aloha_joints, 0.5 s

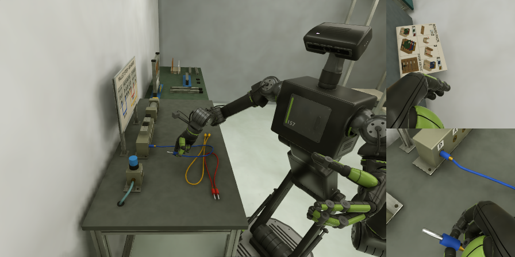R joints 33 41 -29 113 30 -111 148, 500 -290 936, 53 31 -79, -19 -86 -47, 1, tips 17 35 105, 19 56 107, 7 45 62, -10 43 56, -22 42 51. L joints 30 24 21 131 46 -78 103, 500 277 1261, 64 -76 13, -76 -60 25, 96, tips 15 12 123, 21 -106 124, 4 -106 125, -13 -107 122, -28 -104 102. Torso joints 453. Base. Camera 874 415 1540, -47 -73 -49, -85 52 4
[0.517, 0.419, 0.364, 2.286, 0.799, -1.353, 1.802, 1.00, 0.015, 0.012, 0.123, 0.021, -0.106, 0.124, 0.004, -0.106, 0.125, -0.013, -0.107, 0.122, -0.028, -0.104, 0.102, 0.584, 0.712, -0.512, 1.966, 0.527, -1.932, 2.583, 0.01, 0.017, 0.035, 0.105, 0.019, 0.056, 0.107, 0.007, 0.045, 0.062, -0.010, 0.043, 0.056, -0.022, 0.042, 0.051, 0.453, 0.000, 0.000, 0.000]

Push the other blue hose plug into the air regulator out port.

[0.516, 0.420, 0.366, 2.288, 0.801, -1.354, 1.802, 1.00, 0.015, 0.012, 0.123, 0.021, -0.106, 0.124, 0.004, -0.106, 0.125, -0.013, -0.107, 0.122, -0.028, -0.104, 0.102, 0.702, 0.484, -0.629, 1.561, 0.315, -1.794, 2.654, 0.00, 0.021, 0.056, 0.093, 0.024, 0.036, 0.092, 0.007, 0.045, 0.063, -0.010, 0.043, 0.056, -0.022, 0.042, 0.051, 0.453, 0.000, 0.000, 0.000]
